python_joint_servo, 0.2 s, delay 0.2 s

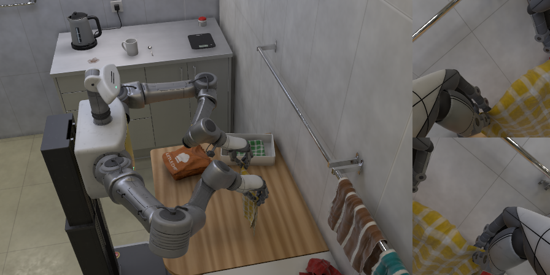R joints 96 90 -110 144 29 -56 95, 559 -282 301, 20 1 -98, 98 7 20, 0, tips 18 46 133, 25 60 135, 6 58 135, -11 51 129. L joints 85 26 -77 124 39 -103 104, 559 -100 302, 20 1 -98, -98 9 -20, 0, tips 18 -46 133, 28 -59 136, 5 -57 135, -12 -56 129. Torso joints 763. Base. Camera 236 -1229 1400, 12 76 -63, 98 -18 -3
right.servo_j([1.673, 1.572, -1.921, 2.506, 0.504, -0.970, 1.660])
right.gripper.move(0.000)
right.move_thumb(0.018, 0.046, 0.133)
right.move_index(0.025, 0.060, 0.135)
right.move_middle(0.006, 0.058, 0.135)
right.move_ring(-0.011, 0.051, 0.129)
left.servo_j([1.481, 0.456, -1.340, 2.163, 0.678, -1.800, 1.816])
left.gripper.move(0.000)
left.move_thumb(0.018, -0.046, 0.133)
left.move_index(0.028, -0.059, 0.136)
left.move_middle(0.005, -0.057, 0.135)
left.move_ring(-0.012, -0.056, 0.129)
torso.move(0.763)
base.move(0.000, 0.000, 0.000)

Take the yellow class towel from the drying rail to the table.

right.servo_j([1.672, 1.574, -1.922, 2.506, 0.503, -0.968, 1.659])
right.move_thumb(0.020, 0.069, 0.122)
right.move_index(0.022, 0.043, 0.128)
right.move_middle(0.006, 0.050, 0.131)
right.move_ring(-0.011, 0.051, 0.130)
left.servo_j([1.481, 0.455, -1.340, 2.162, 0.679, -1.800, 1.816])
left.move_thumb(0.021, -0.069, 0.122)
left.move_index(0.022, -0.043, 0.129)
left.move_middle(0.005, -0.049, 0.131)
left.move_ring(-0.012, -0.055, 0.129)
base.move(0.000, 0.090, -0.001)
